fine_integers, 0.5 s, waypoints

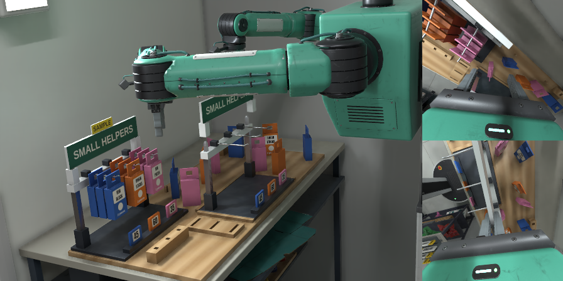R 517 -142 329, 0 0 -100, 100 -8 0, 8. L 667 79 265, 0 0 -100, 47 -88 0, 72. Base. Camera -272 1444 724, 47 -83 -29, -88 -47 -8
51662,-14200,32882,23016,21340,6,767,66735,7875,26540,30482,7557,47,7212,0,0,0

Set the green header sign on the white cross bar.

52301,-12770,32903,22229,22172,-6,585,66737,7913,26540,30475,7557,44,7212,1,-3,-1
